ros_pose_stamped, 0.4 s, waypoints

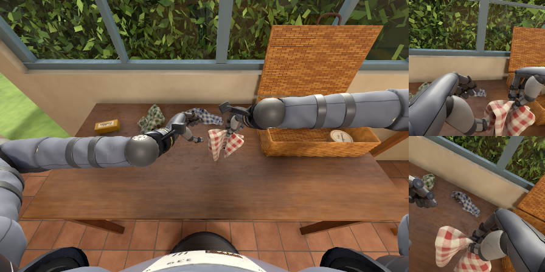R 497 -88 252, 0 26 -97, 100 0 0, 1, tips 14 33 125, 20 49 125, 4 50 125, -12 48 122, -27 49 109. L 469 20 285, 26 -66 -71, -96 -16 -21, 56, tips 15 -12 124, 21 -82 126, 4 -82 125, -13 -83 122, -28 -85 109. Base. Head 0 52. Camera 126 0 692, 62 0 -79, 0 -100 0
right_pose: {position: {x: 0.4969, y: -0.0884, z: 0.2520}, orientation: {x: -0.702, y: -0.700, z: -0.092, w: 0.092}}
right_gripper: {position: 0.0012}
right_thumb: {thumb_x: 0.0144, thumb_y: 0.0330, thumb_z: 0.1255}
right_index: {index_x: 0.0201, index_y: 0.0488, index_z: 0.1251}
right_middle: {middle_x: 0.0042, middle_y: 0.0497, middle_z: 0.1254}
right_ring: {ring_x: -0.0124, ring_y: 0.0476, ring_z: 0.1220}
right_little: {little_x: -0.0271, little_y: 0.0493, little_z: 0.1094}
left_pose: {position: {x: 0.4690, y: 0.0197, z: 0.2853}, orientation: {x: 0.679, y: -0.626, z: 0.346, w: 0.165}}
left_gripper: {position: 0.0556}
left_thumb: {thumb_x: 0.0149, thumb_y: -0.0117, thumb_z: 0.1243}
left_index: {index_x: 0.0211, index_y: -0.0822, index_z: 0.1255}
left_middle: {middle_x: 0.0036, middle_y: -0.0825, middle_z: 0.1254}
left_ring: {ring_x: -0.0127, ring_y: -0.0826, ring_z: 0.1218}
left_little: {little_x: -0.0278, little_y: -0.0848, little_z: 0.1090}
base: {forward: 0.0000, left: 0.0000, turn_left: 0.000}
head: {pan: 0.001, tilt: 0.907}

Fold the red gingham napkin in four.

right_pose: {position: {x: 0.4966, y: -0.0884, z: 0.2526}, orientation: {x: -0.702, y: -0.700, z: -0.092, w: 0.092}}
right_gripper: {position: 0.0000}
right_thumb: {thumb_x: 0.0165, thumb_y: 0.0523, thumb_z: 0.1194}
right_index: {index_x: 0.0199, index_y: 0.0391, index_z: 0.1214}
right_middle: {middle_x: 0.0045, middle_y: 0.0456, middle_z: 0.1233}
right_ring: {ring_x: -0.0123, ring_y: 0.0474, ring_z: 0.1219}
right_little: {little_x: -0.0275, little_y: 0.0497, little_z: 0.1094}
left_pose: {position: {x: 0.4575, y: -0.0043, z: 0.2759}, orientation: {x: 0.699, y: -0.591, z: 0.387, w: 0.111}}
left_gripper: {position: 0.0555}
left_thumb: {thumb_x: 0.0150, thumb_y: -0.0115, thumb_z: 0.1243}
left_index: {index_x: 0.0211, index_y: -0.0824, index_z: 0.1255}
left_middle: {middle_x: 0.0037, middle_y: -0.0826, middle_z: 0.1255}
left_ring: {ring_x: -0.0126, ring_y: -0.0827, ring_z: 0.1219}
left_little: {little_x: -0.0277, little_y: -0.0848, little_z: 0.1090}
base: {forward: 0.0003, left: 0.0000, turn_left: 0.000}
head: {pan: -0.003, tilt: 0.907}
